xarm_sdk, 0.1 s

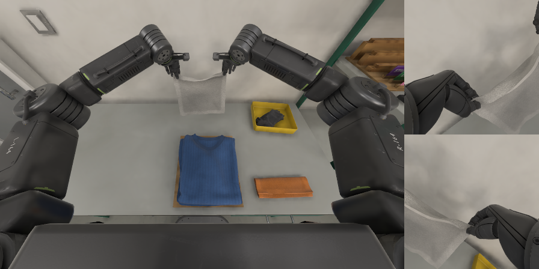R 671 -98 490, 14 7 -99, 99 0 14, 2, tips 14 45 103, 17 59 105, 4 61 105, -11 55 102, -23 57 91. L 671 104 490, 14 -7 -99, -99 -1 -14, 0, tips 13 -26 104, 18 -39 104, 3 -39 106, -11 -38 102, -23 -40 91. Base. Head 0 54. Camera 128 0 811, 58 0 -82, 0 -100 0
right.set_servo_cartesian([671.5, -98.3, 490.0, 172.1, -4.3, 90.3])
right.set_gripper_position(20)
right.move_thumb(14.2, 45.3, 102.6)
right.move_index(17.5, 58.8, 105.2)
right.move_middle(3.6, 60.9, 105.0)
right.move_ring(-10.8, 55.0, 102.3)
right.move_little(-23.4, 57.1, 91.3)
left.set_servo_cartesian([670.9, 104.2, 489.9, -172.0, -4.1, -89.9])
left.set_gripper_position(2)
left.move_thumb(13.0, -26.0, 103.8)
left.move_index(17.9, -38.8, 104.4)
left.move_middle(3.0, -38.8, 105.8)
left.move_ring(-10.8, -37.9, 102.0)
left.move_little(-23.1, -39.9, 91.4)
base.move(0.0, 0.0, 0.0)
head.move(-0.1, 54.5)

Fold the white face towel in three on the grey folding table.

right.set_servo_cartesian([671.3, -98.2, 494.4, 172.1, -4.3, 90.3])
right.set_gripper_position(0)
right.move_thumb(17.3, 71.3, 86.1)
right.move_index(17.0, 40.4, 99.6)
right.move_middle(3.8, 52.5, 102.6)
right.move_ring(-10.8, 55.7, 102.2)
right.move_little(-23.2, 57.4, 91.6)
left.set_servo_cartesian([670.7, 104.3, 494.1, -171.9, -4.2, -89.9])
left.set_gripper_position(0)
left.move_thumb(17.0, -58.0, 88.5)
left.move_index(14.8, -21.3, 94.9)
left.move_middle(4.7, -28.2, 99.7)
left.move_ring(-10.8, -38.6, 102.0)
left.move_little(-23.6, -40.0, 92.2)
base.move(-0.1, -0.1, 0.0)
